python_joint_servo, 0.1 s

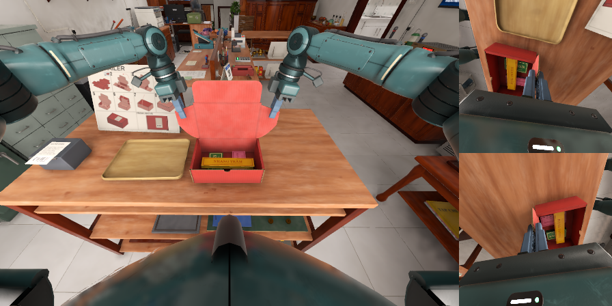R joints 101 27 -97 64 108 -87 -53, 582 -149 194, 0 18 -98, -100 0 -1, 3. L joints 103 28 -101 64 111 -86 -55, 582 163 193, 0 -18 -98, 100 0 0, 4. Torso joints 370. Base. Head 0 46. Camera 110 0 479, 70 0 -71, 0 -100 0
right.servo_j([1.769, 0.468, -1.685, 1.123, 1.878, -1.515, -0.922])
right.gripper.move(0.003)
left.servo_j([1.805, 0.486, -1.757, 1.118, 1.936, -1.496, -0.959])
left.gripper.move(0.004)
torso.move(0.370)
base.move(0.000, 0.000, 0.000)
head.move(0.000, 0.795)

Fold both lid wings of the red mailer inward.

right.gripper.move(0.000)
left.gripper.move(0.001)
head.move(0.000, 0.794)
